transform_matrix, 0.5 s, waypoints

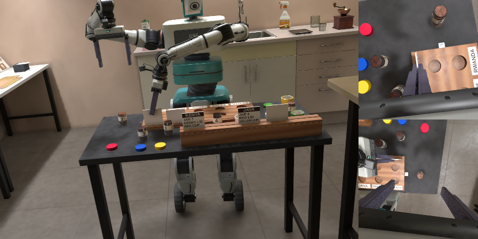R 401 -360 320, 0 0 -100, 0 -100 0, 128. L 453 -205 87, 2 -31 -95, -100 -9 1, 3. Base. Camera 1987 126 642, -92 -12 -36, -9 99 -10
right matrix: 1.000 0.000 0.000 0.401 0.000 -1.000 0.000 -0.360 0.000 0.000 -1.000 0.320; gripper: 0.128
left matrix: 0.088 -0.996 0.023 0.453 -0.947 -0.091 -0.308 -0.205 0.309 0.006 -0.951 0.087; gripper: 0.003
base: 0.000 0.000 0.000

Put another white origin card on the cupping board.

right matrix: 1.000 0.000 0.000 0.401 0.000 -1.000 0.001 -0.360 0.000 -0.001 -1.000 0.320
left matrix: 0.089 -0.996 0.023 0.454 -0.947 -0.091 -0.308 -0.205 0.309 0.006 -0.951 0.076; gripper: 0.000
